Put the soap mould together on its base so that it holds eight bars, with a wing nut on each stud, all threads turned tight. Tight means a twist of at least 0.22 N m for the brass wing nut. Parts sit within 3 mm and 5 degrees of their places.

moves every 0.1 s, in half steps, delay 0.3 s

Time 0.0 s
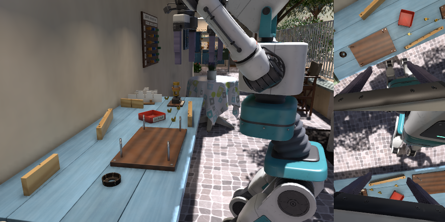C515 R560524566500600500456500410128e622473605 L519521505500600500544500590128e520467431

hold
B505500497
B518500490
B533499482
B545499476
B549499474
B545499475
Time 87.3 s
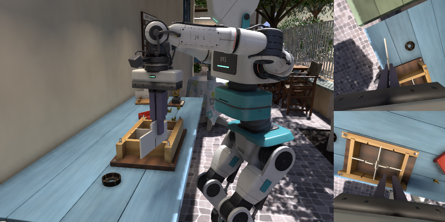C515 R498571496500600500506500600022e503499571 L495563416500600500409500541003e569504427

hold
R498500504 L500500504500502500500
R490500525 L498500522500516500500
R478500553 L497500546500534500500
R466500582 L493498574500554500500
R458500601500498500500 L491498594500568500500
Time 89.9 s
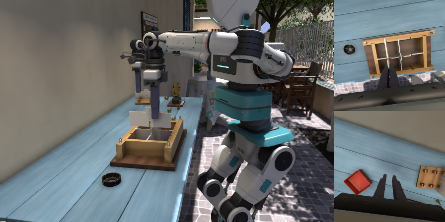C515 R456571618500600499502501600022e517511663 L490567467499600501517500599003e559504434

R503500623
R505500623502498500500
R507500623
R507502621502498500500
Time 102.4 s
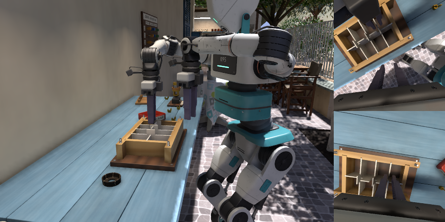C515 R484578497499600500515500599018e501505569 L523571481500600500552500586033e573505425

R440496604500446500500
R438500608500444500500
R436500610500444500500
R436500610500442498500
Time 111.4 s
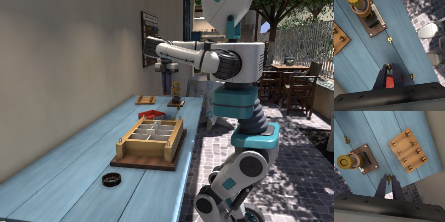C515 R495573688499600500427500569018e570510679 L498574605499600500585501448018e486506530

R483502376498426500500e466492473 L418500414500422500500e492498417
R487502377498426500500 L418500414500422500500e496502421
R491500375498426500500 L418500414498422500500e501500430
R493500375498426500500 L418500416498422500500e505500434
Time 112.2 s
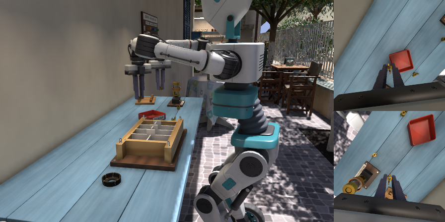C515 R488571634500600500407500464018e556507667 L464571568500600500582500557018e482505495

R511500384500432500500 L418500416498422500500e508500473
R507500404500444500500 L420500416498424500500e505500482
R505500430498458500500 L426498422500428502500e503502486
R503500464498478500500 L440502437500442502500
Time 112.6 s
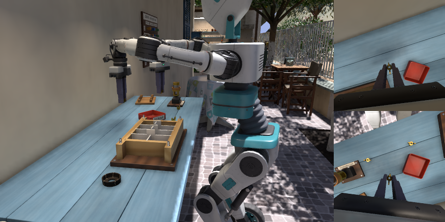C515 R490571603500600500446500416018e546507655 L443571546500600500526500597018e484507484

L455500455498458502500
L476500476498478502500
hold
hold
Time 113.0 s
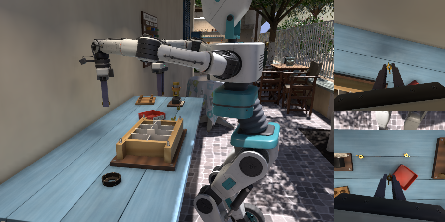C515 R491571590500600500470500405018e541507646 L428571530501600500477500597018e485507482

hold
R500500500 B499500499
B490500490
B475501474
R504496500 B462501460
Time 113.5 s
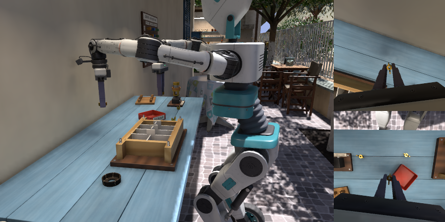C515 R491571590500600500470500405018e541507646 L426571529500600499471501596018e484508482

L504494502 B456501454
B459501458
B471501470
R498502500 L498504498 B487501488
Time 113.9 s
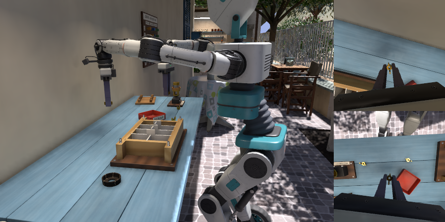C515 R502571593501600500463500407018e556507646 L433572536500600500478501598018e488508486

L496504498 B492501509
L496504498 B484500529
R500498494 L502498494502498500500 B471498545
B462498555
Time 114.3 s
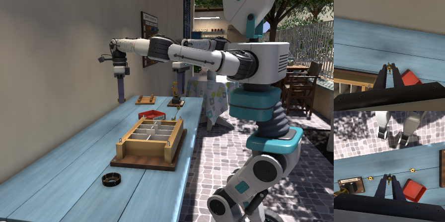C515 R519571595500600500454500411018e577507643 L445571545499600499487501599018e494508490

L502496496 B459498557
R500500500 B463498551
L500500502 B473499538
B486500520
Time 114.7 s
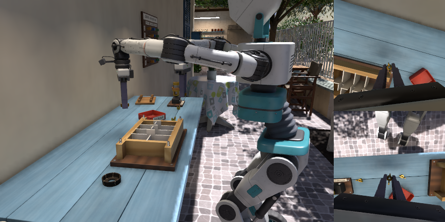C515 R522571577500600500466500406018e574507631 L455571518500600500474500597018e511508468

L496504506 B501500510
R498502506 B513500517
R498502502 B524500534
L500502496 B532501550
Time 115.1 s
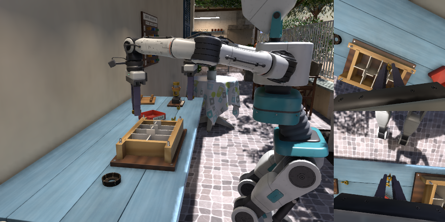C515 R529571559500600501477501403018e574507619 L470571492499600500463499593018e532508450

B537502560
L498500498 B538503563
B537503561
B532502553
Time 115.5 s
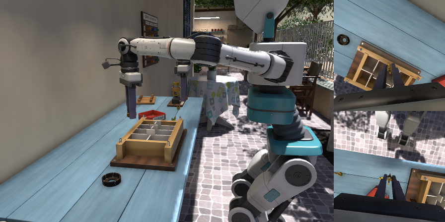C515 R518571552500600500487500401018e557507616 L465571480500600500454500589018e531508444

B524501540
B514500523
L502498502
R502498502 L500498504
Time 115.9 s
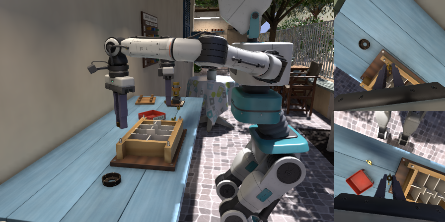C515 R500571534501600500505500400018e527507604 L461572453500600500438500579018e533508430

hold
L500500500
hold
hold
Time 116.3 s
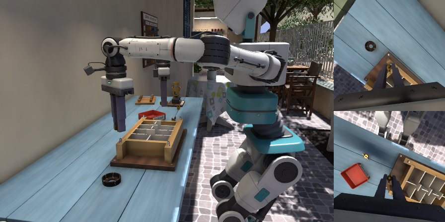C515 R497571530500600500510500400018e520507601 L461572448500600500435500576018e534508428

hold
R522500480500510500500 L500500502500514500500
R545500457500520500500 L500500504500528500500
R563502440500526500500 L500504504500536500500
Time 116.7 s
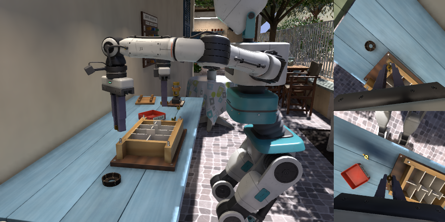C515 R497571530500600500509500400018e521507601 L462571448500600500435500576018e534508428

R571504433500530500500 L498506504500538500500
R554508448500526500500 L498510502500532500500
R532510470498516500500 L500512502500520500500
R515508485498508498500 L500508502500510500500
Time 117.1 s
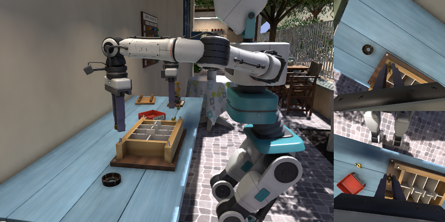C515 R506571522500600500496500400018e521506595 L461572449500600500450500586018e533508428

R509506493
hold
hold
hold
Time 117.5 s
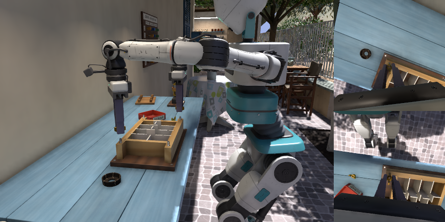C515 R514573514500600500483500402018e521506589 L461574449500600500466500594018e533510428

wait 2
R500508500 L500508500
R500518500500500502500 L500518500
R500522500 L500522500
R500520500 L500522500
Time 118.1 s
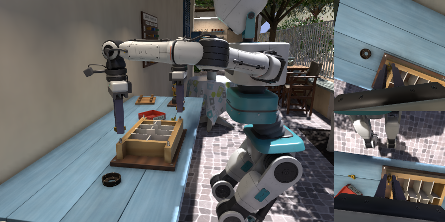C515 R515574514501600500482500402018e521506589 L461574449500600500466500594018e533510428

R500520502 L500520500
R500518500 L500518500
R500514500 L500516500
R500512500500506500500 L500512500500508500500
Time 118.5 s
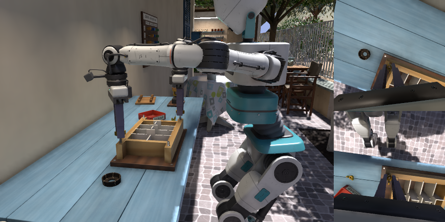C515 R515578514500600500482500402018e521508589 L461578449500600500466500594018e533512427

R500508500500544500500 L500506500500544500500e500500500
R500504500500582500500 L500504500500582500500
R500502500500598500500 L500504500500598500500e500500500
R500502500500594500500 L500504500500594500500
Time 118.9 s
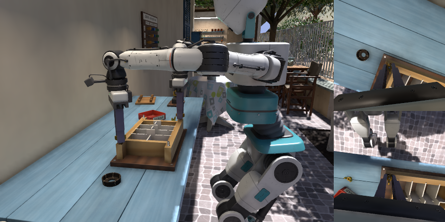C515 R515581514500600500481500402018e520510589 L461582449500600500468500595018e533513427

R500502500500558500500 L500504500500558500500
R500502500500520500500 L500504500500520500500
hold
hold
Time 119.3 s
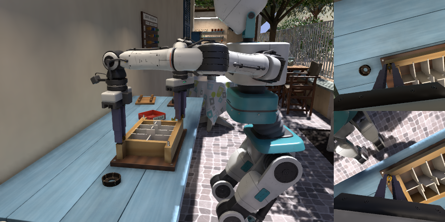C515 R515582514500600500423500436018e521507588 L461582449500600500534500594018e533513427

R500502500500500500524 L500504500500500500524
hold
hold
hold
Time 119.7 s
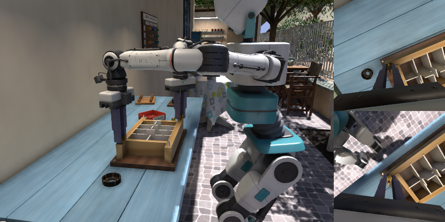C515 R515582514500600500418500443018e521507588 L461582449500600500542500591018e533513427

hold
hold
R500498500 L500496500
R500488500 L500488500
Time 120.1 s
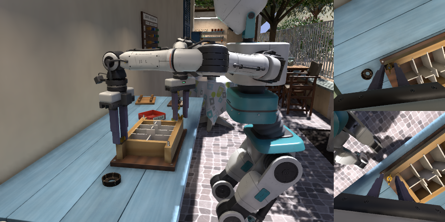C515 R515582514500600500418500443042e521507588 L461582449500600500542500591042e533513427

R500480502 L500482502
R501486508 L497486508
R501494520 L491494517
R497498536500494498500 L480498531500494500500
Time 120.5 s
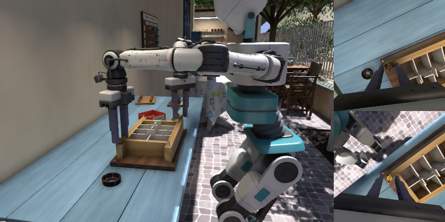C515 R515581514500600500418500443042e521507588 L461581449500600500542500591042e533513427

R500500548500490498500 L477500540500490500500
R517502539500490500500e501492538 L495500544500490500500
R535500521500488500500e503490518 L519500538500488500500
R546500497502488500500e502492494 L541500521500488500500
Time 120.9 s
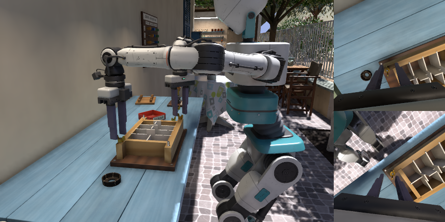C515 R514579518500600500419500441042e521506593 L459579453500600500540500591042e531512430

R548500475500488500500 L552500500500490500500e535490458
R535500456500488498500 L550500478500490500500
R518500447500488498500 L541500463500488498500
R487500457500488500500 L511502457502488498500
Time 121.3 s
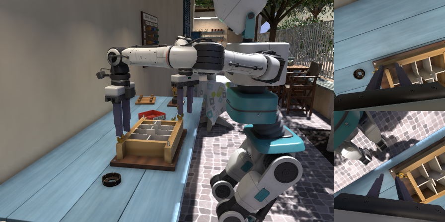C515 R521579522499600500425499434043e521504598 L463579461499600499532501595042e531512430

R464500473500490500500 L483502459500488498500
R450500498500490500500 L460502471498488498500
R446502522500488500500 L443502490498488500500
R453502541498488502500 L441500514498488502500
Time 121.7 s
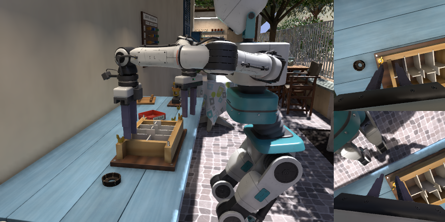C515 R523579513500600500431500427042e522505589 L468579453499600501523500597041e538511422

R470502552500490502500 L449500532500490502500
R500500548500490500500 L477500542500490500500
R525500536500490500500 L505500544500488500500e495490512
R543500515502488500500 L530498534500490502500
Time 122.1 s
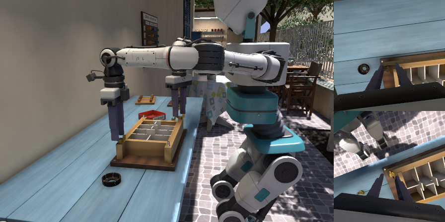C515 R513579518500600500438500422042e521507592 L457579453500600500514500599042e531512430

R553500492502488500500 L551498522500490502500
R547498467500488500500 L556500496502488500500
R533498454500488498500 L550500478502488498500
R503500456500490500500 L525500462500488498500
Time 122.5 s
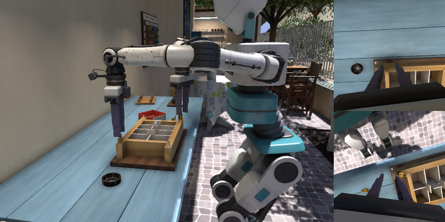C515 R519579524500600500445500417043e521506600 L459579461499600499506501600042e529511433

R477502462500488500500 L497502454500488498500
R455500481498488500500 L471502460500488498500
R444500500498488500500 L452502470500488500500
R444500526500490500500 L442500494498490500500
